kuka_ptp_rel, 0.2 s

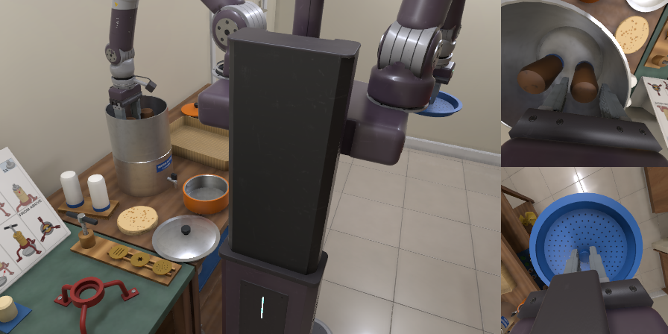R joints 13 24 30 102 1 10 -1, 462 -280 1122, 24 -5 -97, -22 -98 0, 21. L joints 84 43 32 87 0 17 3, 99 578 1013, 0 1 -100, -100 3 0, 58. Torso joints 937. Base. Camera -798 -176 1579, 79 30 -54, 37 -93 3

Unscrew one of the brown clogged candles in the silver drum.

R: GRIP(16.1)
L: PTP_REL {A1 -0.12, A2 0.06, A3 0.07, A4 -0.24, A5 -0.42, A6 0.18, A7 -21.94}
